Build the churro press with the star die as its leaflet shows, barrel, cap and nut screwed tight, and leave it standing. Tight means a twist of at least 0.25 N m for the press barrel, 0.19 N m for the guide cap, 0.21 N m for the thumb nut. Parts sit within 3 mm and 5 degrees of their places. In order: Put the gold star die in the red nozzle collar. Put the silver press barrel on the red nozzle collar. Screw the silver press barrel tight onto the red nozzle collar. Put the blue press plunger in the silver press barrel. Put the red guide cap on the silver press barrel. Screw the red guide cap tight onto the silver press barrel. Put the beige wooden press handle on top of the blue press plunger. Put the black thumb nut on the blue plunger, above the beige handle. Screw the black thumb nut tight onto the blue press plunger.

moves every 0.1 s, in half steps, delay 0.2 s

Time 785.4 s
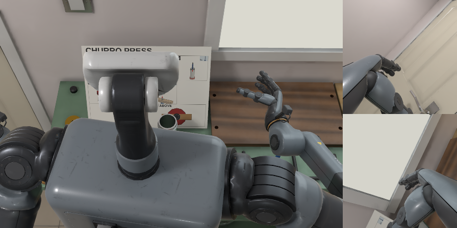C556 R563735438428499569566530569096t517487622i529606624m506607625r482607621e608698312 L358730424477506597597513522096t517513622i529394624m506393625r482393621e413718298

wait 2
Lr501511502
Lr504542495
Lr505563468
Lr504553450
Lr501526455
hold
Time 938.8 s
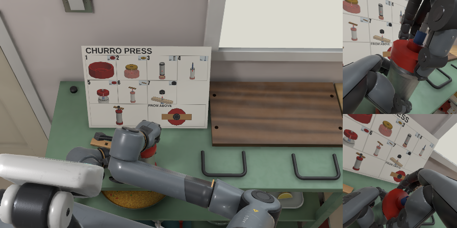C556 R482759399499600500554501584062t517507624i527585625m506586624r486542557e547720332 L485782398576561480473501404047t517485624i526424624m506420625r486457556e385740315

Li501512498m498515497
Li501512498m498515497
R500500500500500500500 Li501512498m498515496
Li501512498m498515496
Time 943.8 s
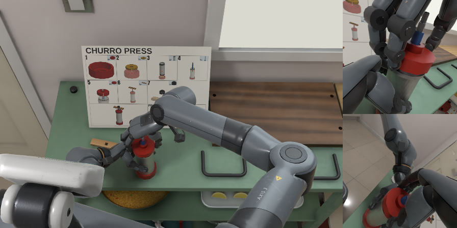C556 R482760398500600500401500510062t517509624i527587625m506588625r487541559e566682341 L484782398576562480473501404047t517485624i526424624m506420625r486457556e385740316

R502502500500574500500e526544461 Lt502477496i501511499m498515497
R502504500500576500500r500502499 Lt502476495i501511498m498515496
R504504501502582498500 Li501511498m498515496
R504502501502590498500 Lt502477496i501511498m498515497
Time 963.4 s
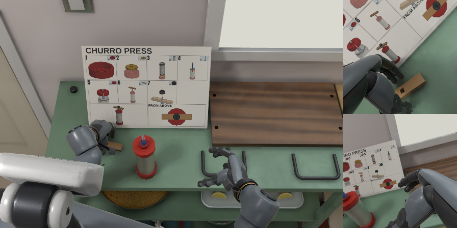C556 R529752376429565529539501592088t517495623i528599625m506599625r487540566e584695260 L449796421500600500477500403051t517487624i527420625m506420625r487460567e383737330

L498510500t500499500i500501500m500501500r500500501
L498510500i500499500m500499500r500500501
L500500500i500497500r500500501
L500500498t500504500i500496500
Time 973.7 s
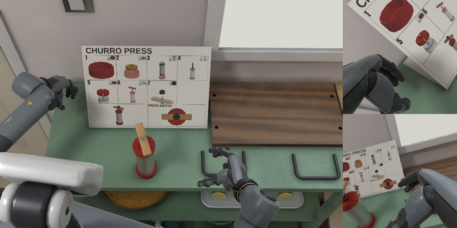C556 R529752376430565529539501592088t517495623i528599625m506599625r487540566e584695260 L413780455500600499467499406036t517480623i526427625m506427625r487460567e375724351

L500524549
L501522546
L503520546
L503518546
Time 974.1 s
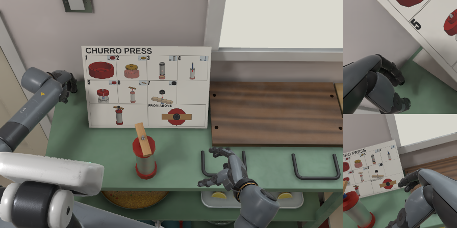C556 R529752376430565529539501592088t517495623i528599625m506599625r487540566e584695260 L412787468500600499473499404036t517480623i526427625m506427625r487460567e385722361

L502514534
hold
hold
hold
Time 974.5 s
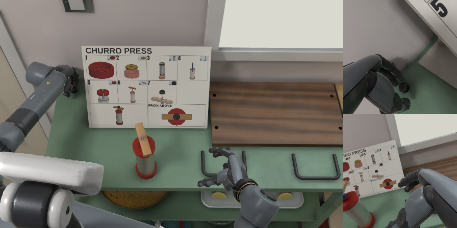C556 R529752376429565529539501592088t517495623i528599625m506599625r487540566e584695260 L412791476500600500473500404036t517480623i526427625m506427625r487460567e392719368

L500498500
L501500504
L501502508
L502502510
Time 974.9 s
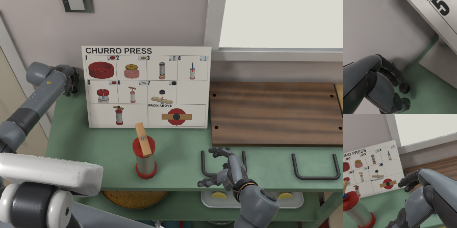C556 R529752376429565529539501592088t517495623i528599625m506599625r487540566e584695260 L412791476500600500473500404036t517480623i526427625m506427625r487460567e392719368

L502502510
L500502510
L500504510
L501508506
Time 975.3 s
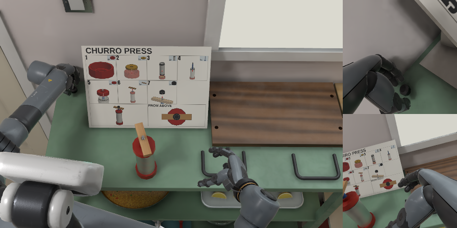C556 R529752376429565529539501592088t517495623i528599625m506599625r487540566e584695260 L412791478500600500473500404036t517480623i526427625m506427625r487460567e395718371

L501508504
L500510502
L500498500
hold
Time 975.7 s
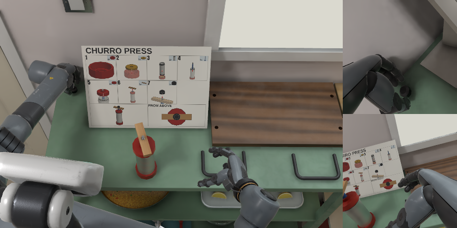C556 R529752376429565529539501592088t517495623i528599625m506599625r487540566e584695260 L412793479500600500473500404036t517480623i526427625m506428625r487460567e397717372

Lm500499500
L498500500
Lm500498500
hold
hold
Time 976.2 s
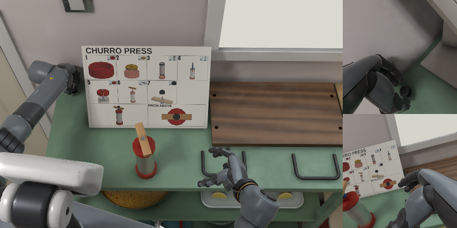C556 R529752376429565529539501592088t517495623i528599625m506599625r487540566e584695260 L412793479499600500473500404036t517480623i526427625m506428625r487460567e397717372

L498500500508498497500
L498502498515498493500
L497506496515500495500m500498500
L499510496512500496500m500499500
L502512498508500497500m500501500
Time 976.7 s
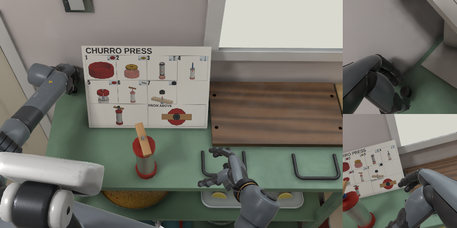C556 R529752376429565529539501592088t517495623i528599625m506599625r487540566e584695260 L412793479502600507474508404037t517480623i526427625m506426625r487460567e394720368

L500510500
L500510500
L500508498498500500500
L497508496492500503500
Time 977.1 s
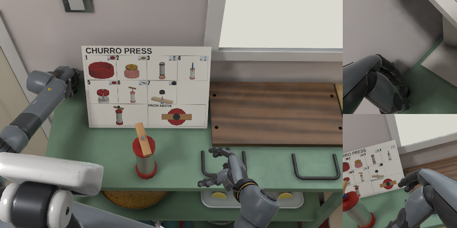C556 R529752376429565529539501592088t517495623i528599625m506599625r487540566e584695260 L412795479504599512474512404037t517480623i526427625m506427625r487460567e394721367

L499506494487500504500
L501504494485500505500
L499504494487500504500
L499508496490500502500
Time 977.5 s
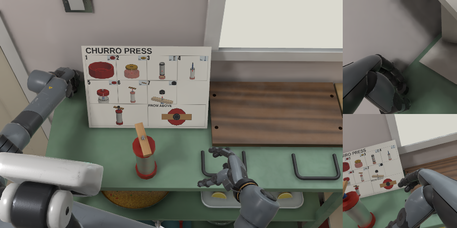C556 R529752376429565529539501592088t517495623i528599625m506599625r487540566e584695260 L412797478502600505474505404037t517480623i526427625m506427625r487460567e396719370

L500510498
L500494502502500500500
hold
hold
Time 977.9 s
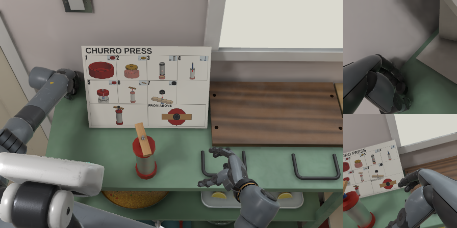C556 R529752376429565529539501592088t517495623i528599625m506599625r487540566e584695260 L412798478500600500474500403037t517480623i526427625m506427625r487460567e397718371

hold
hold
hold
L502500500498500500500t500495500i499506500m500505500
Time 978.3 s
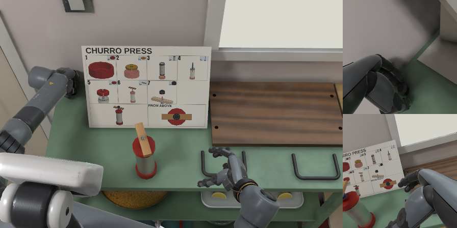C556 R529752376429565529539501592088t517495623i528599625m506599625r487540566e584695260 L412797478500600501474501403037t517480623i526427625m506427625r487460567e397719371

L504500499
Li499506500m500505500
Lt500496500i499507500m500505500
Lt500497500i499506500m500505500
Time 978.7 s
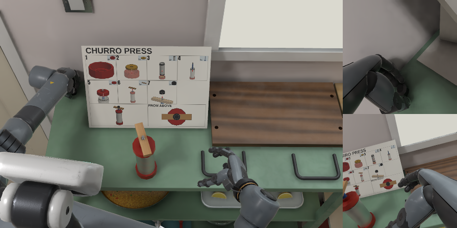C556 R529752376429565529539501592088t517495623i528599625m506599625r487540566e584695260 L412797478500600500474500403028t517476623i525432625m506431625r487460567e397718371

Lt500496500i499507500m500505500
Lt500501500i500502499m500506500
Lt500497499i500503499m500502499
Lt501493498i500504498m500502498r500500498
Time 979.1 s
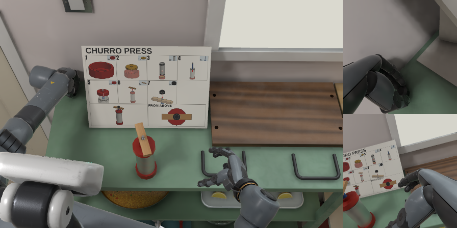C556 R529752376429565529539501592088t517495623i528599625m506599625r487540566e584695260 L412797478500600500474500403021t517474624i525438626m506436625r487460567e397718371

Li500503499r500500497
Lt501492499i500504499m500502499
Lr500500497
Lt500493499r500500497
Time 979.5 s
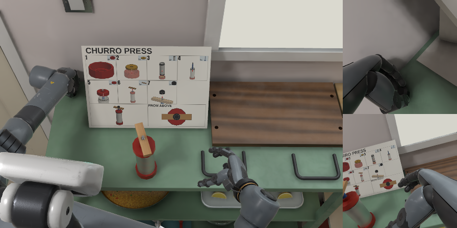C556 R529752376429565529539501592088t517495623i528599625m506599625r487540566e584695260 L412797478500600500474500403019t517473623i525439624m506437624r487460564e397718371

L500502500m500503499
Lr500499498
hold
Lr500499500
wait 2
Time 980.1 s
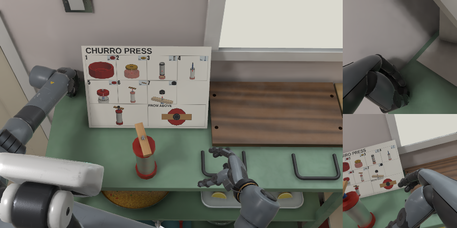C556 R529752376429565529539501592088t517495623i528599625m506599625r487540566e584695260 L412796478500600500474500403018t517472623i525439625m506437624r487459561e397718371

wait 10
L500502498t500497500i500502500m500501500
L499502496t500501500i500501500m500501500
L497502496i500499500m500499500
Lt500502500i500498500m500498500
Lt500502500i500497500m500497500
Lt500503500i500497500m500497500
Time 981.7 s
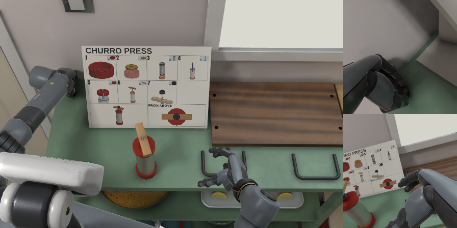C556 R529752376429565529539501592088t517495623i528599625m506599625r487540566e584695260 L412797477500600500474500403021t516474624i525438625m506436624r487459561e397719370

Lt500505500i501491500m500494500r500501502
Lt500503500i501493500r500501504
Lt500501500r500501504
Lr500500503
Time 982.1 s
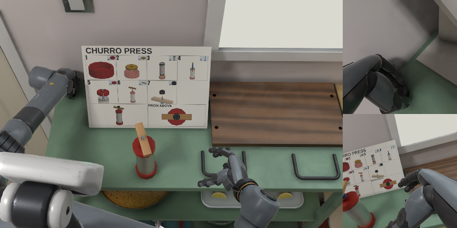C556 R529752376429565529539501592088t517495623i528599625m506599625r487540566e584695260 L412797477500600500474500403032t516478624i526430625m506430624r487460563e397719370

L502502500r500500502
L500506500
L500506500
L500506500
